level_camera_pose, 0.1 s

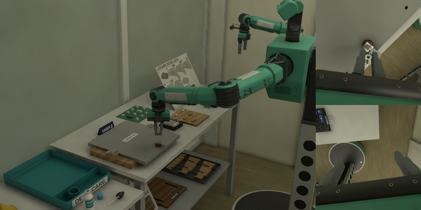R 570 700 2650, -1 100 0, 46 1 89, 110. L 4 907 1819, 0 100 0, 100 0 -5, 14. Base. Camera 1887, 0 38 92, 100 0 0
R643675913499600500546501589110 L501727705500600500600500495014 B500500500

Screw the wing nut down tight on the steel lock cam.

L501729704500600500600500496009
